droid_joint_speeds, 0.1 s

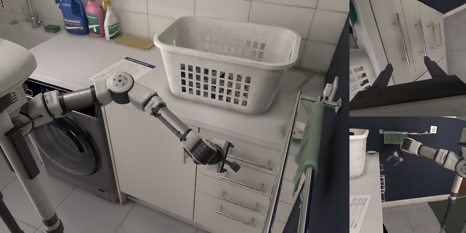R joints 42 100 112 71 -60 -80 -26, 556 -651 110, 69 -20 -69, -71 -1 -71, 83. Torso joints 587. Camera -216 -797 906, 71 34 -62, 42 -91 0

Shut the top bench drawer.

[-0.02, 0.01, 0.00, 0.04, 0.01, 0.00, -0.01, 0.00, 0.000]
